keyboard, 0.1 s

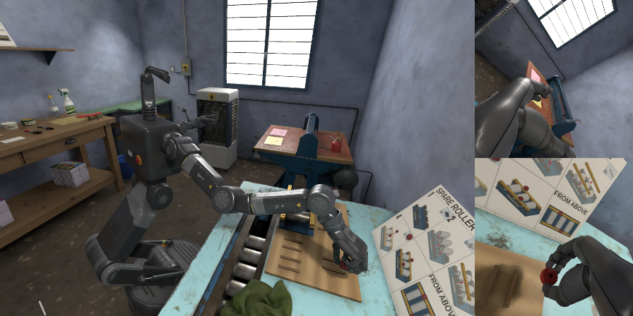R 335 553 467, 0 100 0, 82 0 -58, 22, tips 14 26 124, 25 64 125, 6 62 125, -10 41 58, -21 41 52. L -145 391 1480, 99 -10 -7, -8 -4 -100, 96, tips 15 12 123, 21 -106 124, 4 -106 125, -13 -107 122, -28 -104 102. Base. Camera 651, 1 42 91, 100 -3 0

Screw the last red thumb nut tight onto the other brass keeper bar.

R> a6 r10 w16 q3 x15
